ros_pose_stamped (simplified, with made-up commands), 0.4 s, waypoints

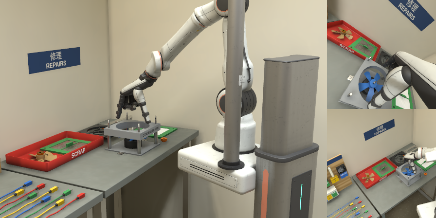R 552 122 140, 0 0 -100, 95 32 0, 97, tips 21 -14 176, 22 147 177, 8 61 110, -14 57 94, -30 56 84. Base. Camera -953 1188 605, 75 -62 -23, -64 -77 0
pose: {position: {x: 0.5519, y: 0.1225, z: 0.1402}, orientation: {x: 0.584, y: 0.812, z: 0.001, w: 0.000}}
gripper: {position: 0.0973}
thumb: {thumb_x: 0.0210, thumb_y: -0.0142, thumb_z: 0.1756}
index: {index_x: 0.0221, index_y: 0.1472, index_z: 0.1767}
middle: {middle_x: 0.0082, middle_y: 0.0614, middle_z: 0.1097}
ring: {ring_x: -0.0139, ring_y: 0.0571, ring_z: 0.0938}
little: {little_x: -0.0303, little_y: 0.0558, little_z: 0.0844}
base: {forward: 0.0000, left: 0.0000, turn_left: 0.000}

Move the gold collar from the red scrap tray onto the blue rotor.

pose: {position: {x: 0.5543, y: 0.1330, z: 0.1396}, orientation: {x: 0.588, y: 0.809, z: 0.001, w: 0.003}}
gripper: {position: 0.0911}
thumb: {thumb_x: 0.0219, thumb_y: -0.0085, thumb_z: 0.1762}
index: {index_x: 0.0215, index_y: 0.1395, index_z: 0.1776}
middle: {middle_x: 0.0092, middle_y: 0.0615, middle_z: 0.1057}
ring: {ring_x: -0.0140, ring_y: 0.0572, ring_z: 0.0930}
little: {little_x: -0.0298, little_y: 0.0553, little_z: 0.0839}
base: {forward: -0.0005, left: -0.0002, turn_left: 0.000}
